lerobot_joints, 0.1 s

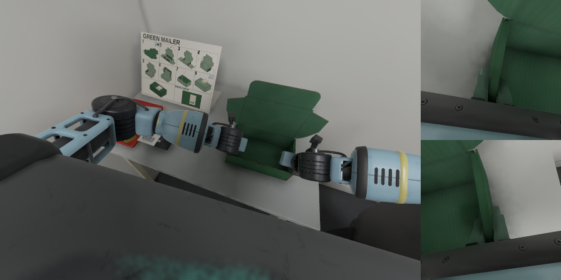R joints 106 40 -122 113 32 -61 102, 507 -202 25, 56 -3 -83, -5 -100 0, 9. L joints 89 19 -98 98 32 -75 88, 527 32 30, 57 -3 -82, -5 -100 0, 9. Torso joints 458. Base. Head 16 55. Camera 150 21 564, 55 16 -82, 28 -96 0
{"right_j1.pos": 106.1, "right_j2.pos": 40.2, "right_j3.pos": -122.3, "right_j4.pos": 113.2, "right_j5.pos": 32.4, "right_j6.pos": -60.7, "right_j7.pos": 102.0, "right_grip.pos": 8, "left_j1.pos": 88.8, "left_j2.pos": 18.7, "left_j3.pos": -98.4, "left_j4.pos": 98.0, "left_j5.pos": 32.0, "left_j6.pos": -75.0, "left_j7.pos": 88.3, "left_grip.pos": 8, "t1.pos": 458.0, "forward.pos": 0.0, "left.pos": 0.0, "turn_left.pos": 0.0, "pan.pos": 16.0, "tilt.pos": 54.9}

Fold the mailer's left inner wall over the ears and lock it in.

{"right_j1.pos": 105.2, "right_j2.pos": 40.3, "right_j3.pos": -122.5, "right_j4.pos": 113.2, "right_j5.pos": 29.3, "right_j6.pos": -61.1, "right_j7.pos": 103.3, "right_grip.pos": 0, "left_j1.pos": 87.7, "left_j2.pos": 18.3, "left_j3.pos": -98.8, "left_j4.pos": 96.5, "left_j5.pos": 30.7, "left_j6.pos": -73.5, "left_j7.pos": 88.6, "left_grip.pos": 8, "t1.pos": 457.5, "forward.pos": 0.1, "left.pos": 0.1, "turn_left.pos": 0.0, "pan.pos": 16.0, "tilt.pos": 54.9}
